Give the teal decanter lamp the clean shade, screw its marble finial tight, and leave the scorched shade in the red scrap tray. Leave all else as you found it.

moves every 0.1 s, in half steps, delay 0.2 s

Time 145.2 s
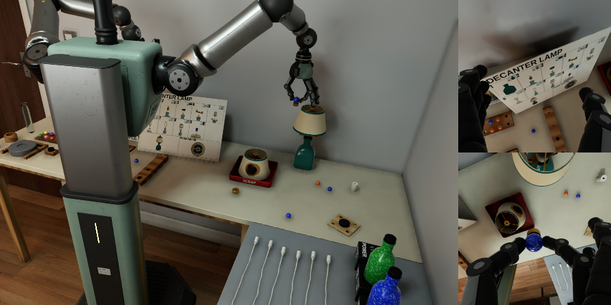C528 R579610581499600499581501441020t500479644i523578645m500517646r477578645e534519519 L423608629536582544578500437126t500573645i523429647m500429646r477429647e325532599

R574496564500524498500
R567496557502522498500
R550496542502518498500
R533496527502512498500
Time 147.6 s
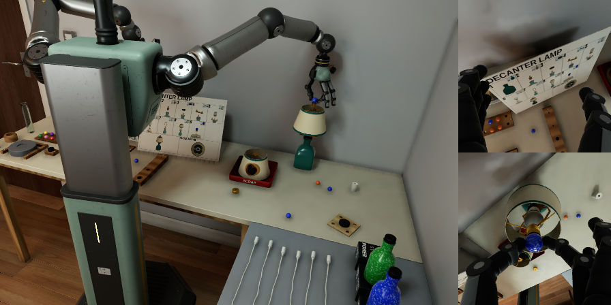C528 R599619602500600499566500425020t500479644i523578645m500517646r477578645e535537552 L423608629536582544577500437126t500573645i523429647m500429646r477429647e325531599

hold
hold
hold
hold
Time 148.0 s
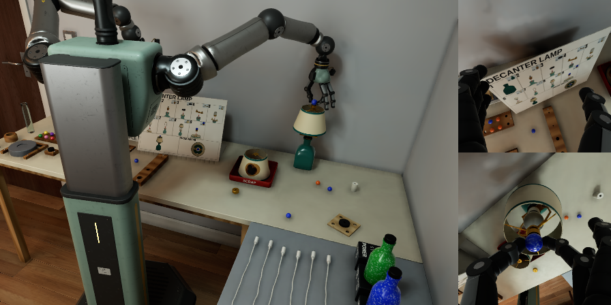C528 R599621602500600500566500425020t500479644i523578645m500517646r477578645e535537552 L423608629536582544577500437126t500573645i523429647m500429646r477429647e325531599

R498502498
R498506498500506500500
R497504496500546500500
R497500496500588500500
R497500496500608500500e509534515
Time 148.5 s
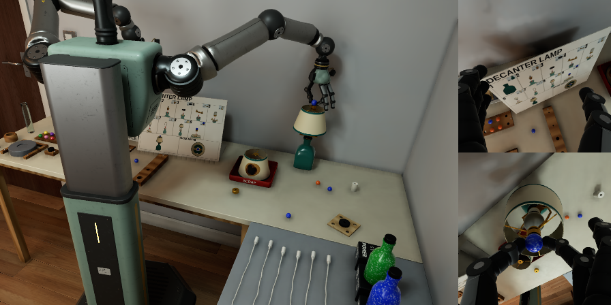C528 R599621602500600500555500417020t500479644i523578645m500517646r477578645e536538552 L423608629536582544577500437126t500573645i523429647m500429646r477429647e325531599

R495500497500612500500
R495500497500614502500e503516506
R495500497500614502500e499506504
R495500497500612500500e499504504
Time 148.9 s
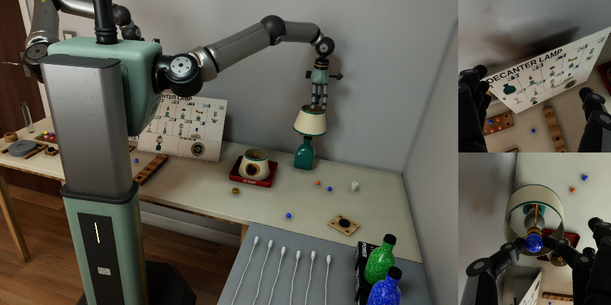C528 R599621602499600500477500403020t500479644i523578645m500517646r477578645e537542553 L423608629536582544577500437126t500573645i523429647m500429646r477429647e326531600

R495500497500612500500e501504504
R497500496500612500500e501504504
R497500496500610500500e501504504
R498500498500612500500e499504506
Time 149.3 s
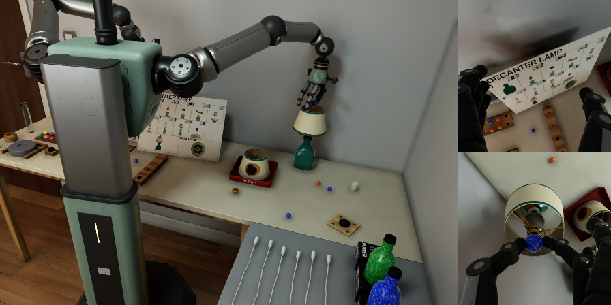C528 R598621602500600501412500452020t500479644i523578645m500517646r477578645e538543552 L423608629536582544577500437126t500573645i523429647m500429646r477429647e325531599

R498500498500612500500e497504509
R497500496500614500500e499506506
R497500496500610500500e499506506
R498500498500610500500e497502509
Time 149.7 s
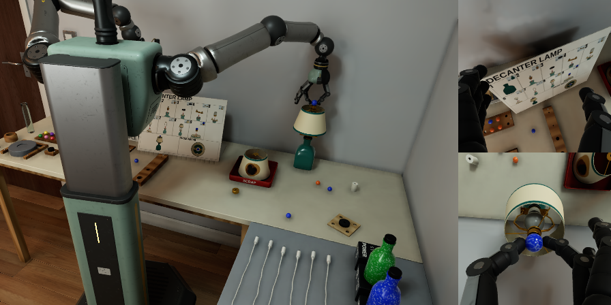C528 R598621602500600501410500543020t500479644i523578645m500517646r477578645e538543552 L423608629536582544577500437126t500573645i523429647m500429646r477429647e325532599

R498500498500604500500t500511497m500483494e495498507
R497500496500564500500t500504499m500494498
R497500496500516500500t500499500m500501500
R497500496500456500500
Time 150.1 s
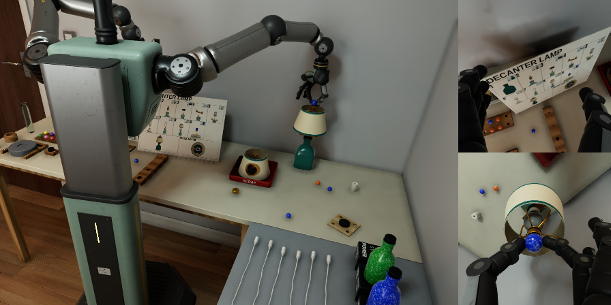C528 R598621602501600500448500586020t500479644i523578645m500517646r477578645e537542552 L423608629536582544577500437126t500573645i523429647m500429646r477429647e326532599

R497500496500410500500t500499500
R497498496500390500500t500499500m500500499
R497496496500390498500t500497500i500502499m500503500r500502499
R495494497502390498500
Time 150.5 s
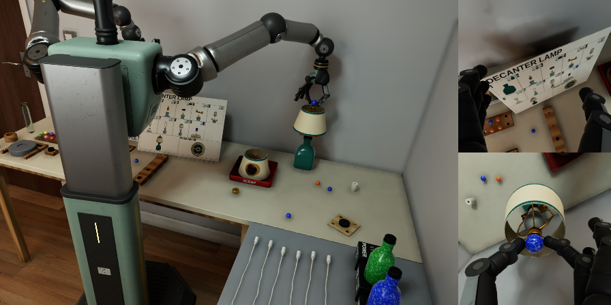C528 R599622602500600500408500539025t500478644i523578645m500520646r477578645e536539551 L423608629536582544577500437126t500573645i523429647m500429646r477429647e325532599

R495494497502390500500t500498500
R498496498500392500500i500509496m500503500r500509495
R498498498500390500500t500499500i500515492r500514492
R498496498500390500500i500514492r500514492
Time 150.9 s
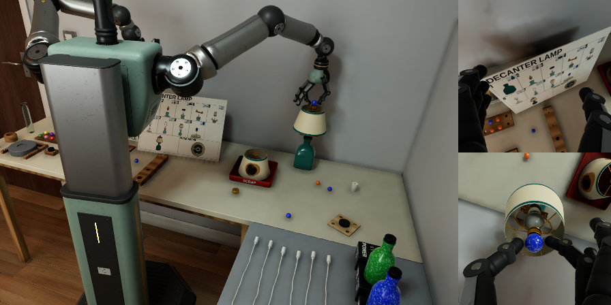C528 R598622602500600500405500468029t500475644i523581643m500522646r477580644e534534551 L423608629536582544577500437126t500573645i523429647m500429646r477429647e325532599

R497496496502392500500i500513491r500512492
R498496498502392500500t500499501i500510492r500510493
R497498496502390500500i500508494r500509493
R497498496500392498500i500505496
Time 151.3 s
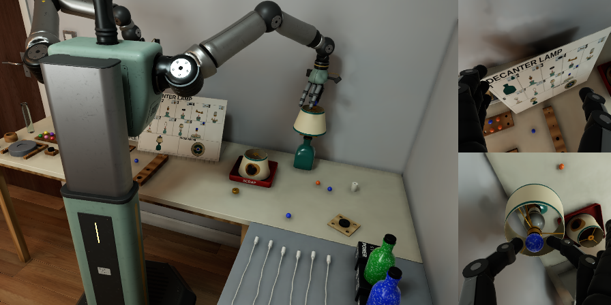C528 R599621602499600500460500408032t500475644i523597633m500524646r477596634e531531552 L423608629536582544577500437126t500573645i523429647m500429646r477429647e325532599

R498496498500390498500t500501500m500499500
R496496499502390500500t500505500m500496501
R498498498502388502500t500506500i500501499r500501499
R498498498500390500500m500496500
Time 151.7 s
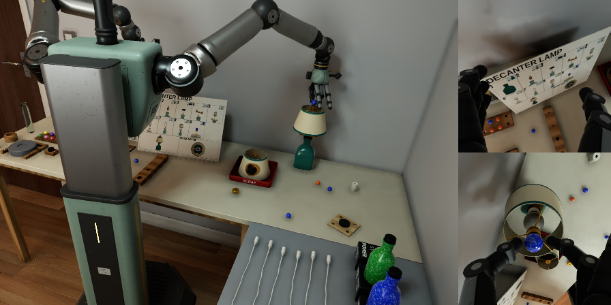C528 R598621602499600500540500409031t500475645i523601631m500523646r477602630e529529554 L423608629536582544577500437126t500573645i523429647m500429646r477429647e325532599

R498496498500398500500t500505500m500495500
R497496496500438500500t500504499i500501499m500494498r500499501
R497498496502478500500t500509496i500499501m500486494r500495504
Rt500515494i500495504m500478490r500494505
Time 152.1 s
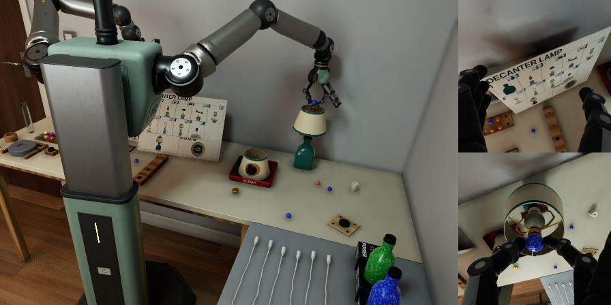C528 R599621602500600499590500456022t500479645i523600631m500519647r477602630e528530557 L423608630536582544577500437126t500573645i523429647m500429646r477429647e325532599

Ri500493505m500478490r500494505
R497496496500510500500t500516494i500492506m500477491r500494505
R496496499500548500500i500493505r500494505
R496496499500588500500i500493504m500478491r500493505
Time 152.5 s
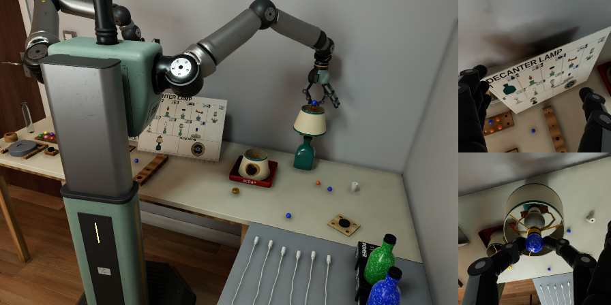C528 R599622602500600500589500454020t500480645i523594636m500518646r477596635e528530556 L423608629536582544577500437126t500573645i523429647m500429646r477429647e325532599

R497498496500608500500i500493504r500493504
R497498496500610500500i500494504r500494504
R498498498500612500500i500493504r500494504
R498498498500610500500r500493504
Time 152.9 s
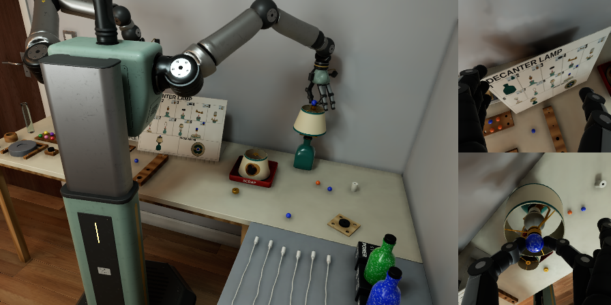C528 R598622602499600500534500406020t500480645i523586641m500518646r477588640e529529554 L423608629536582544577500437126t500573645i523429647m500429646r477429647e325532599

R498498498500612500500i500498501r500496502
R498498498498608500500i500498501r500499500
R498498498498610500500r500499500
R498498498500610500500r500497501
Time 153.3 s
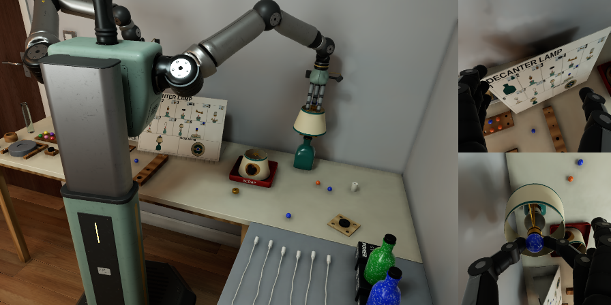C528 R599622602499600501453500412020t500480645i523582644m500518646r477583643e532531552 L423608629536582544577500437126t500573645i523429647m500429646r477429647e325532599

R497498496500610500500
R497498496500610500500r500496502
R498498498500610500500
R498498498498612500500
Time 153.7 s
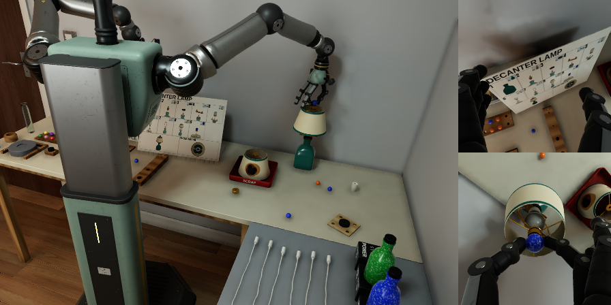C528 R599622602500600501403500474020t500480645i523580644m500518646r477580644e534534550 L423608629536582544577500437126t500573645i523429647m500429646r477429647e325532599

R497498496498610500500e511534514
R497498496500610500500
R497498496500610500500
R497498496500600500500t500512496m500483494
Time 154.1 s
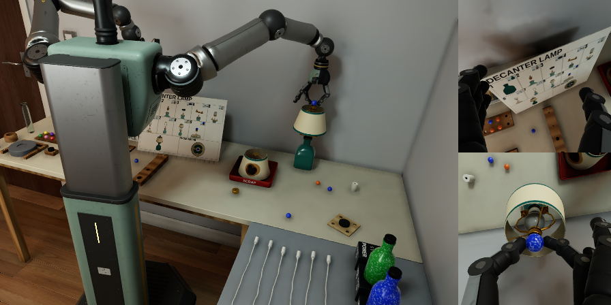C528 R599622602500600501423500564020t500480645i523580644m500518646r477578645e537539551 L423608629536582544577500437126t500573645i523429647m500429646r477429647e325531599

R495498497500564500500t500504499m500494498
R495498497500514500500t500499500m500501500
R497498496500456500500
R498498498500412500500t500499500
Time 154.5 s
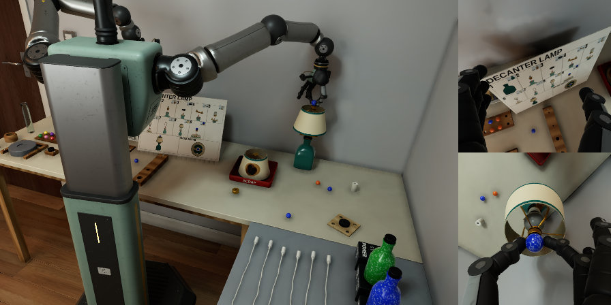C528 R599622602501600501451500587022t500480645i523580644m500519646r477578645e538542552 L423608629536582544577500437126t500573645i523429647m500429646r477429647e325531599

R496496499500392500500t500499500m500500499
R495494497500390498500t500497500m500502500
R495496497500390498500t500495500m500503500
R495496497502390500500t500496500m500503500
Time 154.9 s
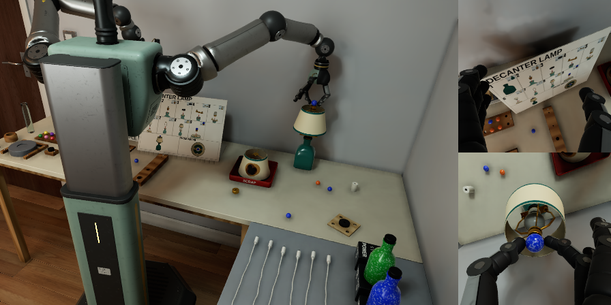C528 R599622602500600500405500532025t500478645i523580644m500521646r477578645e536537551 L423608629536582544577500437126t500573645i523429647m500429646r477429647e325531599

R498496498502390500500i500509495r500510495
R498498498500390500500i500513492r500514492
R498496498500390498500i500514492r500517489
R497496496502392500500i500512492r500516489
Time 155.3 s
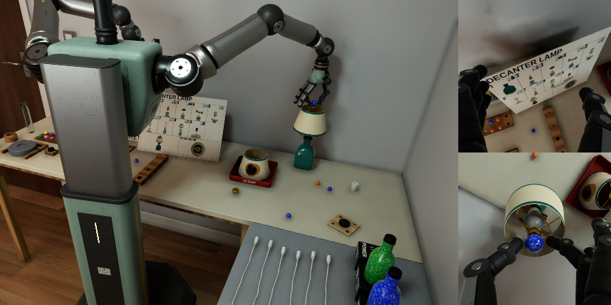C528 R599622602499600500413500451032t500474645i523587641m500524646r477585642e533533551 L423608629536582544577500437126t500573645i523429647m500429646r477429647e325531599

R498496498502390500500i500511492
R497498496500392500500r500508494
R495496497500392500500i500505496
R496496499502392500500t500502500i500503497m500499501r500502498
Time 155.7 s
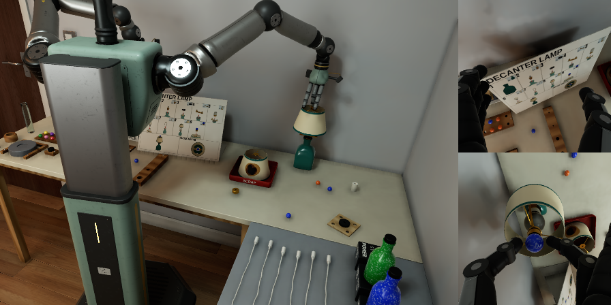C528 R599622602499600500487499401032t500474645i523600632m500524646r477601631e531530552 L423608629536582544577500437126t500573645i523429647m500429646r477429647e325531599

R498496498502392500500t500505500m500496501
R498498498500392500500
R498498498500390500500t500505500m500495500
R498498498502398500500t500501500m500498499
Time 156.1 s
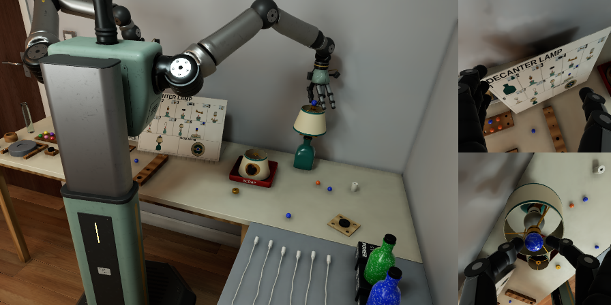C528 R599622602499600499564500423025t500478645i523602629m500521647r477601631e529530555 L423608629536582544577500437126t500573645i523429647m500429646r477429647e325531599

R497496496502440500500t500505498i500499501m500492497r500501499
R497496496500480500500t500511496i500494505m500483493r500498501
Rt500516494m500476490r500495504
Ri500494505r500494505
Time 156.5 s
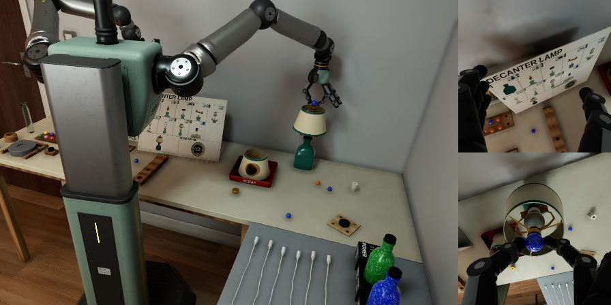C528 R599622602499600499588500453021t500479645i523600631m500518646r477598633e528530557 L423608629536582544577500437126t500573645i523429647m500429646r477429647e325531599

Rt500516494i500494505r500495504
Ri500494505r500496502
Ri500493505r500497502
R496494499i500493504r500498501
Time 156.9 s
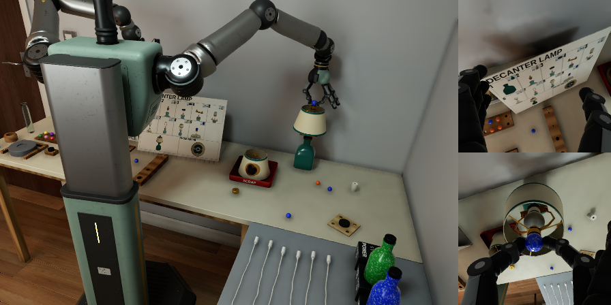C528 R599622602499600499588500452020t500480644i523593637m500518646r477590639e528530557 L423608629536582544577500437126t500573645i523429647m500429646r477429647e325531599

Rr500495503
Ri500495503
Ri500493504r500495503
hold
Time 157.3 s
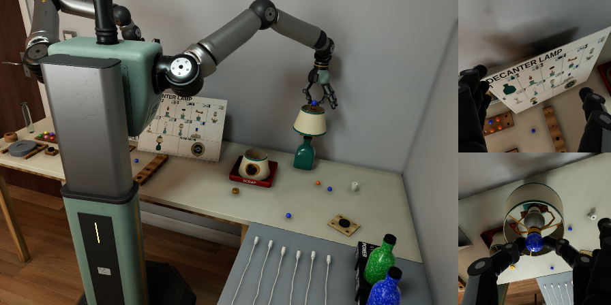C528 R599622602499600499588500452020t500480644i523587641m500518646r477587641e528530557 L423608629536582544577500437126t500573645i523429647m500429646r477429647e325531599

R498496498502524500500r500497501
R496496499502568500500
R495496497500600500500
R497496496500610500500i500498501r500496502
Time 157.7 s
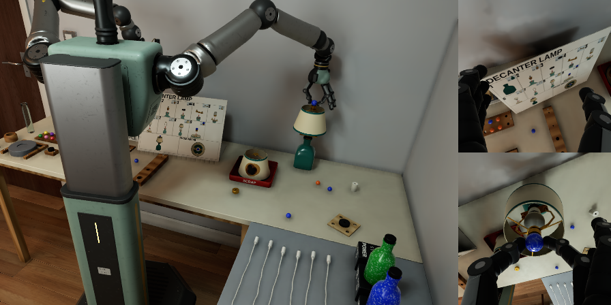C528 R598622602499600500574500433020t500480644i523581644m500518646r477582643e528529556 L423608629536582544577500437126t500573645i523429647m500429646r477429647e325531599

R498498498500610500500
R496496499500612500500
R496496499500610500500
R496496499500612500500
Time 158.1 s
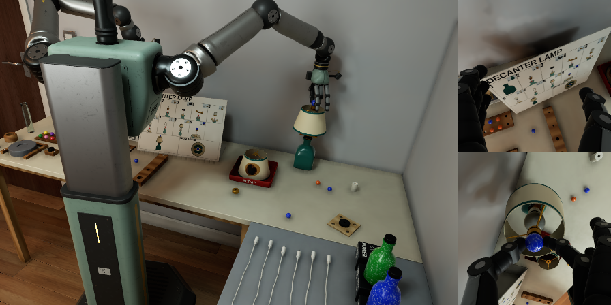C528 R598622602499600501490500400020t500480644i523580645m500518646r477579645e530529553 L423608629536582544577500437126t500573645i523429647m500429646r477429647e325531599

R498496498498612500500
R498496498498610500500e516528501
R498496498500610500500
R497496496500610500500
